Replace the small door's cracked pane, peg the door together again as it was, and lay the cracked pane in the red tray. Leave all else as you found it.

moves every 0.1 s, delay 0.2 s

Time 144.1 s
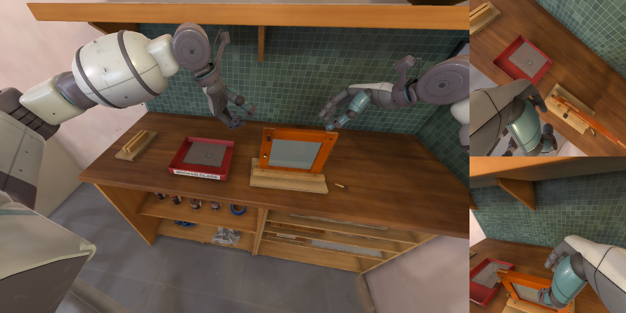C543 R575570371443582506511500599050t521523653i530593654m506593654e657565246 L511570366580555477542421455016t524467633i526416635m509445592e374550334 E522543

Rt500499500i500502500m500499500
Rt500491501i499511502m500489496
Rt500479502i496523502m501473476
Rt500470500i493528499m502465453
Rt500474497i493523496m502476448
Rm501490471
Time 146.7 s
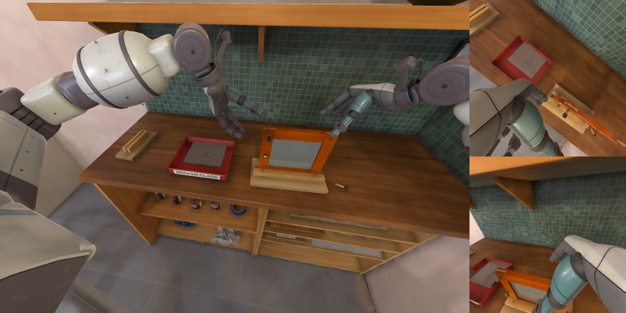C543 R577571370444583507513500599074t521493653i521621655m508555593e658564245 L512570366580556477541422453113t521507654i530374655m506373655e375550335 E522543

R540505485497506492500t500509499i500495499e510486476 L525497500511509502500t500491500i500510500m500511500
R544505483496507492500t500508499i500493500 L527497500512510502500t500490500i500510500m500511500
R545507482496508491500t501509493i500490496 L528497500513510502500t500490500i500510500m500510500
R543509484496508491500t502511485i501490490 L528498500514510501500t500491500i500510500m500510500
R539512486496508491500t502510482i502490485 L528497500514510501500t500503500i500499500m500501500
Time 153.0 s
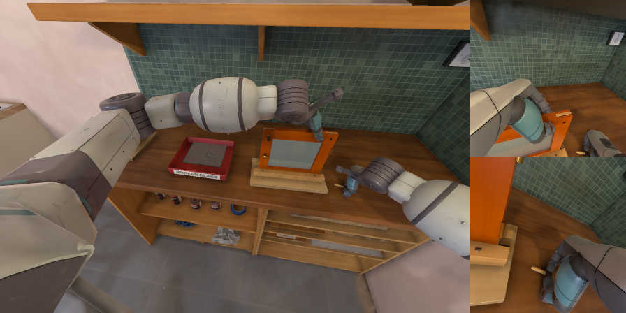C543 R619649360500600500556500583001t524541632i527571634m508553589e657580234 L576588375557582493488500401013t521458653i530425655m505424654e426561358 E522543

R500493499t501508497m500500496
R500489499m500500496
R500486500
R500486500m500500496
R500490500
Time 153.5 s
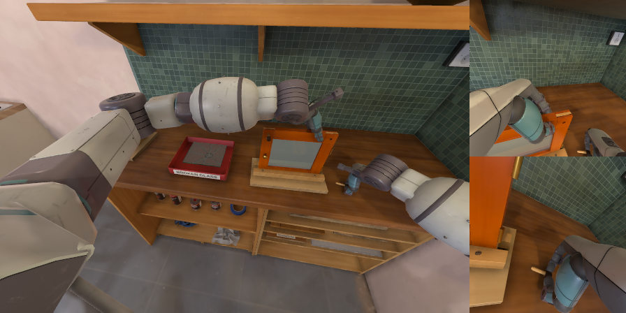C543 R619645360500600500556500583000t524542633i527571635m509554583e657579234 L576588375557582493488500401013t521458653i530425655m505425654e426561358 E522543

R500494500
Rm500502499
hold
hold
R500497499500502501500t502512494i502488493 Lt506458479i499531486m502518492
R500494499499503502500t503518491i503483490 Lt505461482i499529488m502516493
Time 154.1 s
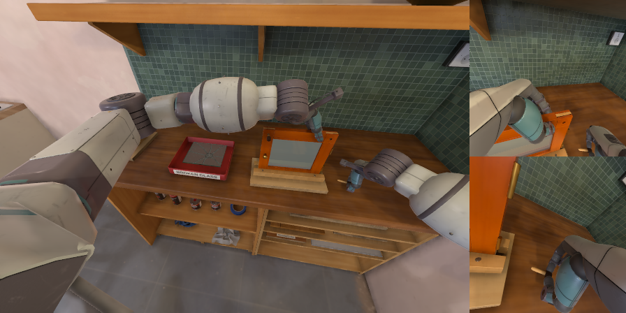C543 R619641360500600500556500583001t524542633i527571635m509556579e658578234 L576588375557582493488500401013t521458653i530425655m505425654e426561358 E522543

R500489498498505504500 Lt504464484i499527489m501515493
R500485497497507506500t503519491i503483491e502492503 Lt503465485i496526489
R501479496497509508500e503489503 Lt503466486i494524490m500513494
R501476496496511509500 Li497524490
R501473496495512511500 Lt506467487i499523491
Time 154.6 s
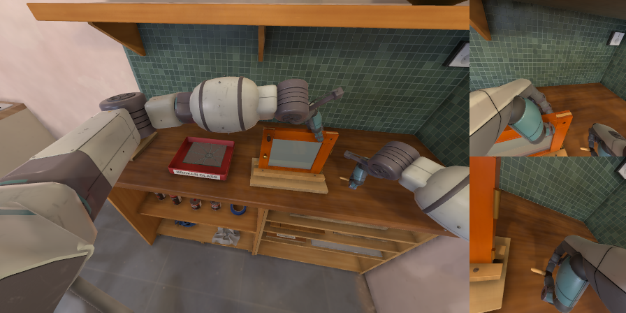C543 R618636359493600497563507577000t524542633i528570635m509556579e658576235 L576588375557582493488500401013t520459653i530426655m505425654e426560358 E522543

R501472496495513511500 Lt506468487
R502471495495514511500
R501471494495513511500 Li500522491
R500471495495513511500 Lt505469487
R498473495495513511500e501490505
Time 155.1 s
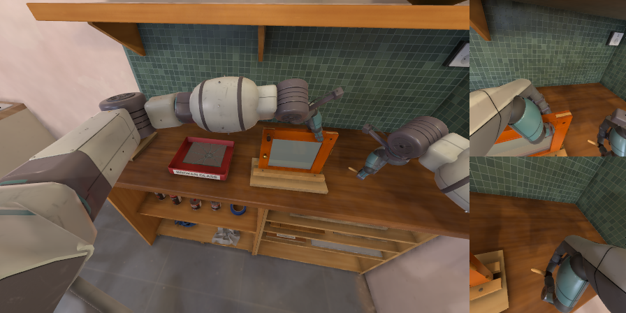C543 R618621356472596493576526559000t523542633i528570635m509556579e659572236 L576588375557582493487500401013t521459653i529425655m505425654e426560358 E522543

R494476496495513511500 L499501500
R491478496495513511500 L499502499
R485482496494513512500 L499504499
R481484498495513511500 L499505499
R476488499495513511500 L499507499
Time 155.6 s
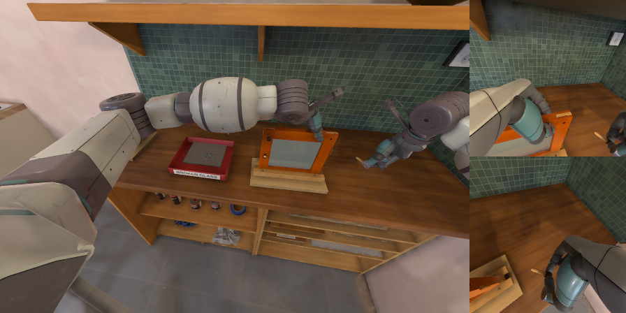C543 R615608354451587495581547536000t523542633i528570635m509556579e659568239 L576588375558581493487500401013t521459653i530426655m505425654e426561358 E522543

R473489499495513511500 L500507499
R472490498495513512500 L500508499
R472489499495513512500
R473490499495512511500
R474489499495512511500e497503506
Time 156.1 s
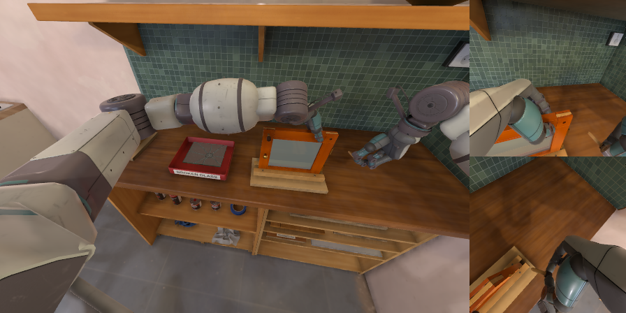C543 R601601353434575502575566511000t523542633i528570635m509556579e657570244 L576589376558581493487501401013t522459653i530426655m506425654e426561358 E522543

R474489499495512511500t505518491i503483490e498502505
R475489501496512510500
R478491504497510509500
R483492507497507507500
R489494508498504505500
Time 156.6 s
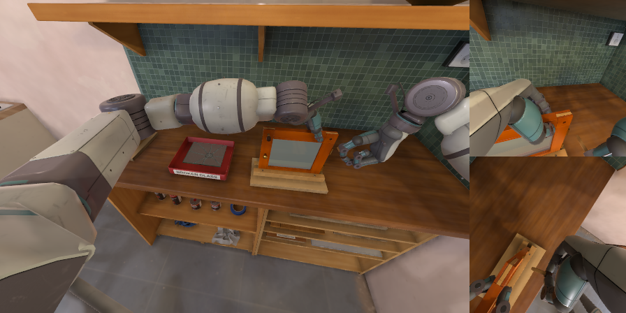C543 R585595353422561514559579488000t524542633i528570635m509556579e655573248 L576588376558581493487501401013t522459653i530426655m506425654e426561358 E522543

R492495509499502503500
R496497508
R498498506
R500499503
hold
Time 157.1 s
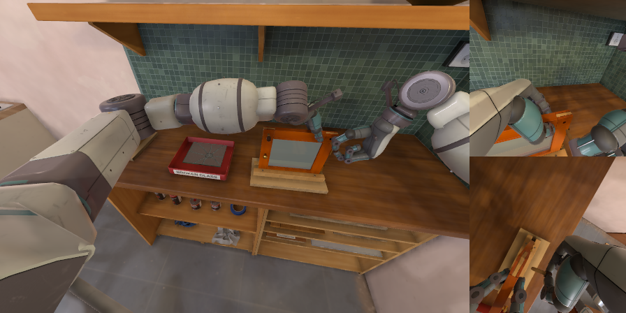C543 R581593356419557515555582484000t524542633i528570635m509556579e653574252 L576588375558581493487501401013t522459653i530426655m506425654e426561358 E522543

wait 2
R500500502500501500500
R501499503499502500500
R501499504498502500500
R501499505498502500500
R501500505498501500500 Lt503469488m501512495
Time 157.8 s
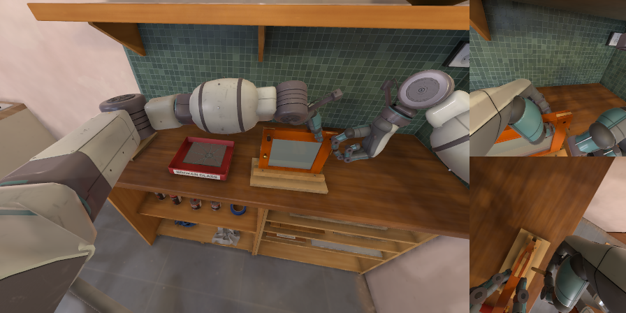C543 R581592357420557516555582483000t524542633i528570635m509556579e652574253 L576588375558581493487501401013t522459653i530426655m506425654e426561358 E522543

R502500504498501500500
hold
hold
hold
R500500501
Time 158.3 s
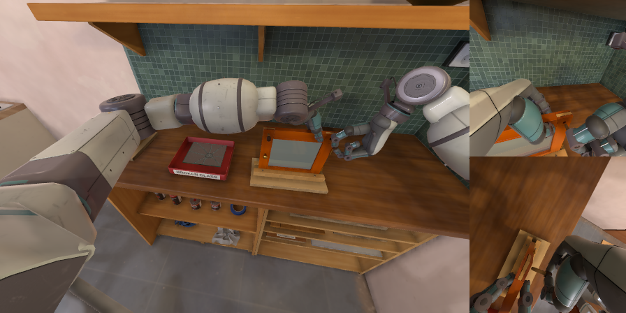C543 R581592359420558516554581479000t524542633i528570635m509556579e651573255 L576588375558581493487501401013t522459653i530426655m506425654e426561358 E522543

R500500502
R500500503
R500501504
R500501504
R500500504
hold
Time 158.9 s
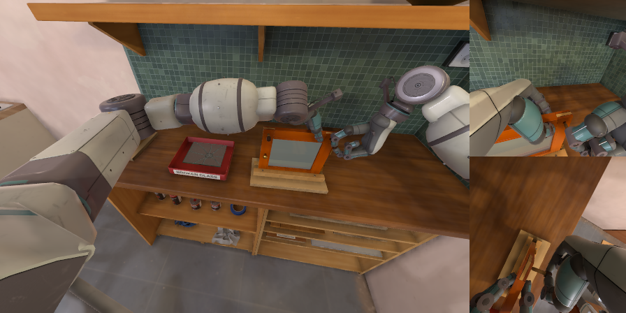C543 R581592360420558516554581479000t524542633i528570635m509556579e651573256 L576588375558581493487501401013t522459653i530426655m506425654e426561358 E522543

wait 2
Rt506526486i505476484 Lt505457480i499531486m501517492
Rt506529483i505474481 Lt506453476i499533484m501518491
Rt506529483i506473481 Li499534483
R501500503 Lt506453475
R501500505 L500507498
R501500507t507529483
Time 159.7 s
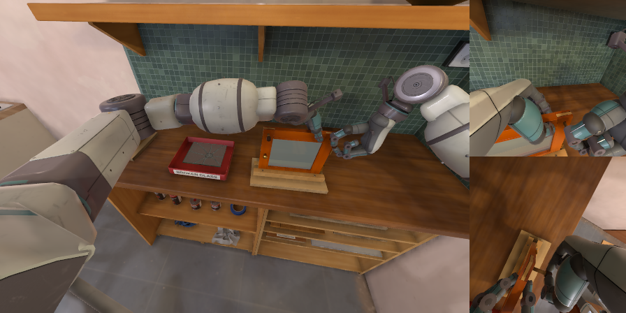C543 R581592360420558516554581479000t524543633i527570635m509556579e651573256 L576588375558581493488501401013t522459652i530426655m507425654e426561358 E522543

R500500508 L500507497
R500500508
R501499509
R501499510
R500499510
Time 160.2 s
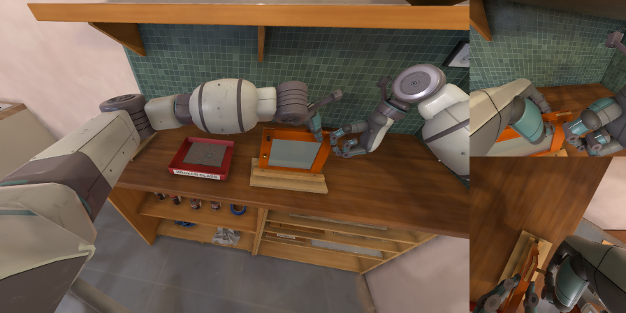C543 R581592362420558516554581479000t524543633i527570635m509556579e650573258 L575588375558581494488501401013t522458652i530425655m507424654e426562358 E522543

R500500510
R500499509
hold
hold
hold
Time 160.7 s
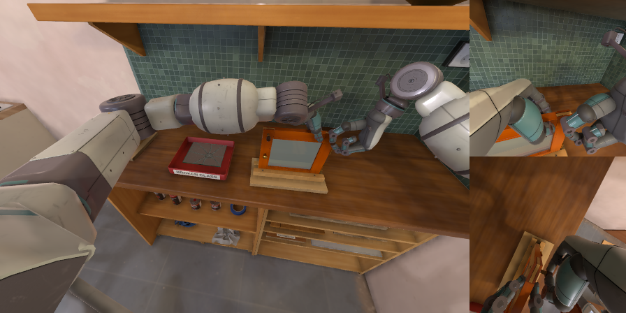C543 R581591365420558517554581478000t524544633i527571635m509556579e649573260 L575588375558581494488501401013t522458652i530425655m507424654e426561358 E522543

Rt504515493i503484491 Lt502475491i499519493m500510496
R499500503t499500500i500499500 L500506498t500501500i500501500m500501500
R499500502t500499500i499500500 L500504499i500499500m500499500
R499500500i497500500 L500502499
R500499499t500499499i499500499 L500498500t500500499
R503497498i499500499 L500496500i500500499m500500499
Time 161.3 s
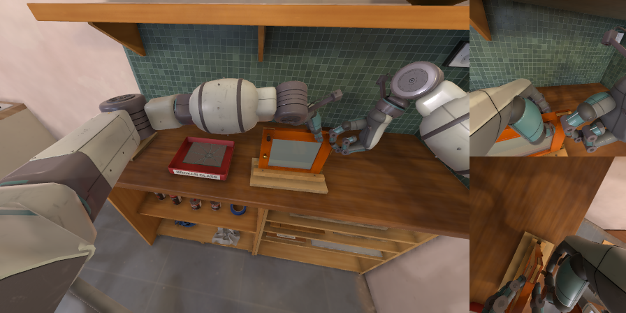C543 R582591365420558517554581478001t523542633i528572636m509556579e649572260 L575589375558582493488500401017t522460653i530423655m507423655e426561358 E522543

R507494497t500495500i499504499m500500501 L500496500t500504500i500496500m500496500
R512491496501499500500t501492500i499510499m500499506 L498495500t500509501i500491500m500491500
R515489494503496499500t501491501i499511500m500498509 L496490501t499512501i500489500m500488500e496491500
R517487493506493498500t500495500i499507500m500499509 L494484502t499511501i500490500m499489500e494488500
R517484491509490496500t500498501m500500507 L491479501t500508500i500492500m499492500e492487500
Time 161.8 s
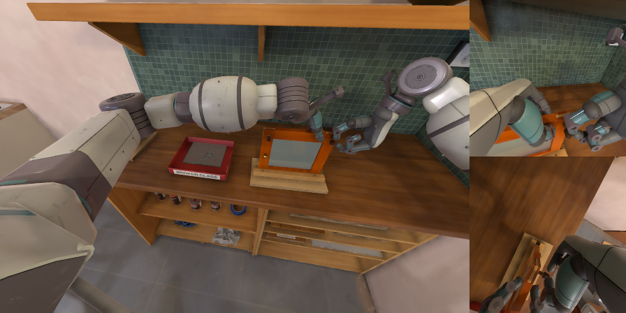C543 R585588364420558516554581480008t524537633i526577635m509555581e650571258 L575587375557582493487500401026t522465652i530418655m507418654e426560358 E522543

R517484490510488495500 L486479500t500505500i500496500m499497500e488488500
R517483490511488495500m500500503 L479479500m500499500e480489497
R516482490512487496500 L470482500e472490494
R516482490511487496500 L460486498e461491489
R515486490510489496500 L453491497e454494485
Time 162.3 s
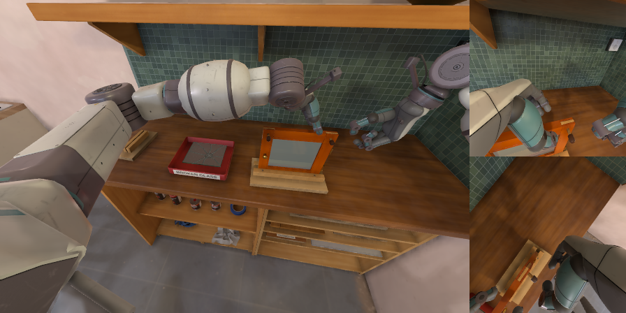C543 R594580359421561511562579503016t524533634i525584635m508554592e655567250 L569576375557582493488500401050t521477653i530407655m506407654e420554357 E522543

R511488494508492497500 L452490497e453493483
R506493496505494498500 L455492497e456494482
R503498498502497499500 L467495498e467496485
R502498500 L479496499
L491499500
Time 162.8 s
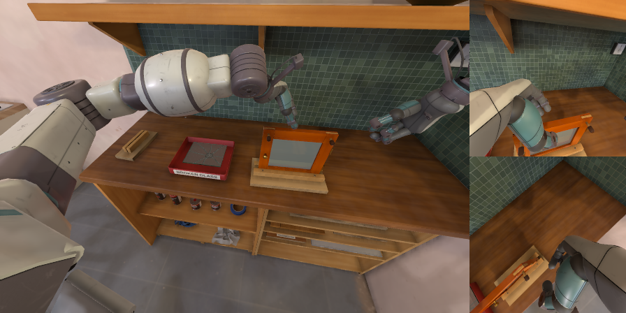C543 R601573355423564507563572528016t524532634i525584635m508554593e659565243 L545570374558582493488500401050t521477653i530407655m506407654e397550349 E522543

hold
hold
hold
Ri500500501
Rt501497504i499504507m500500505
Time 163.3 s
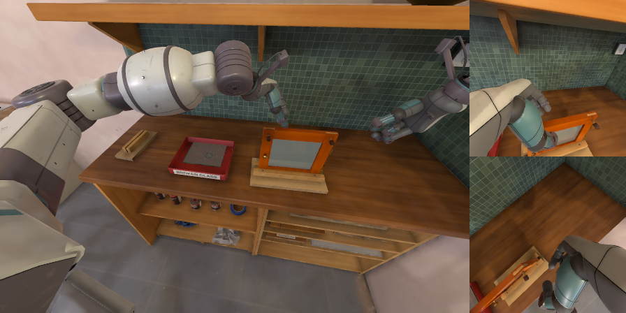C543 R601573354424564507563572528016t524532634i525584635m508554593e659564242 L540569373557582493487500401050t521477653i530407655m506407654e391549346 E522543

Rt501485515i499518517m499503525
Rt500469519i501535518m498528550
Rt500462513i504534510m497567552
Rt498471503i506523500m499563532
Rt497485498i504510498m500541509
